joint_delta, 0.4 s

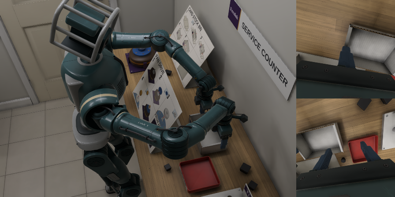R joints 105 49 -115 90 -80 76 -142, 506 -285 1018, 0 0 -100, 0 -100 0, 80. L joints 91 -10 -113 54 -77 77 -118, 506 -68 947, -1 9 -100, 0 -100 -9, 0. Torso joints 468. Base. Camera 104 -1014 2153, 10 67 -74, 98 -20 -5

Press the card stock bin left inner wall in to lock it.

L488495496488495494496500 B500500500
